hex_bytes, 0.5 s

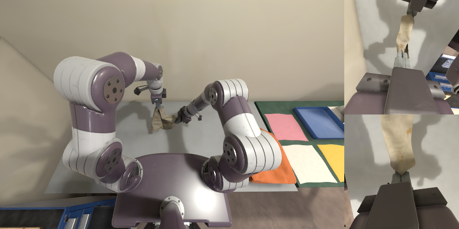R 32 680 381, -52 85 -1, -1 0 100, 6. L -74 516 393, 1 100 1, 3 1 -100, 2. Base. Head 0 57. Camera 1682, 0 84 54, 100 0 0

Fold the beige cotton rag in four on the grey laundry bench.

7D37BB6D98006BB7F4F367A584B8548097EFB58F3E800800800800800
